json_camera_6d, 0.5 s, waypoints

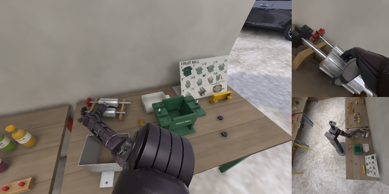R -289 99 813, 1 41 91, 2 -91 41, 64, tips 13 1 104, 18 78 105, 3 78 105, -10 78 102, -24 79 90. Base. Head -76 44. Camera 685, 0 -72 -69
{"arm": {"position": [-0.289, 0.099, 0.813], "rotation": [-1.000, -0.019, 0.015, 0.023, -0.914, 0.406], "gripper": 0.064, "thumb": [0.013, 0.001, 0.104], "index": [0.018, 0.078, 0.105], "middle": [0.003, 0.078, 0.105], "ring": [-0.010, 0.078, 0.102], "little": [-0.024, 0.079, 0.090]}, "base": [0.000, 0.000, 0.000], "head": [-1.321, 0.762]}

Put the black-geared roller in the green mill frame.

{"arm": {"position": [-0.288, 0.099, 0.814], "rotation": [-1.000, -0.020, 0.002, 0.019, -0.914, 0.405], "gripper": 0.052, "thumb": [0.013, 0.007, 0.104], "index": [0.018, 0.074, 0.105], "middle": [0.003, 0.073, 0.105], "ring": [-0.010, 0.072, 0.102], "little": [-0.024, 0.074, 0.092]}, "base": [0.000, 0.000, 0.000], "head": [-1.311, 0.763]}
